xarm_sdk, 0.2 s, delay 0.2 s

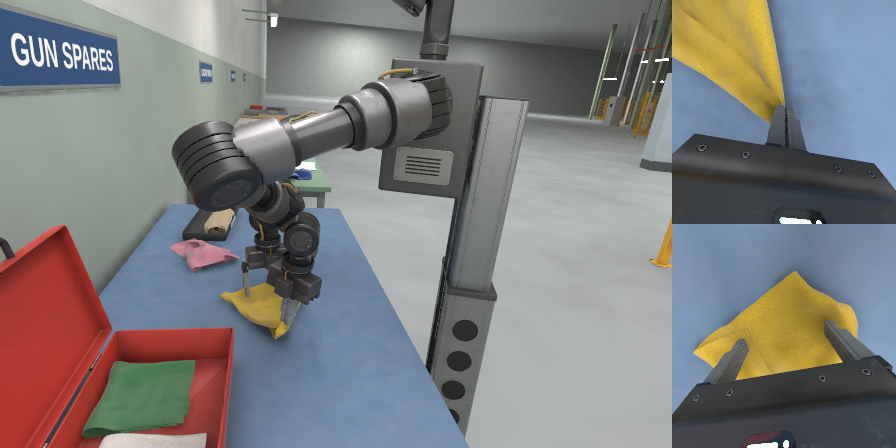R 402 82 817, -4 -3 -100, -85 -53 5, 106. L 294 274 857, 13 -6 -99, -92 37 -14, 2. Base. Camera 78 1049 1351, 15 -94 -32, -98 -18 7
right.set_servo_cartesian([402.1, 82.2, 817.5, 176.9, -0.1, -57.9])
right.set_gripper_position(819)
left.set_servo_cartesian([293.7, 274.4, 857.3, -171.9, -0.2, -111.8])
left.set_gripper_position(12)
base.move(0.0, 0.0, 0.0)

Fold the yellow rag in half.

right.set_servo_cartesian([402.7, 82.4, 817.6, 174.9, -0.1, -57.6])
right.set_gripper_position(820)
left.set_servo_cartesian([294.2, 274.5, 856.9, -171.9, -0.2, -111.8])
left.set_gripper_position(0)
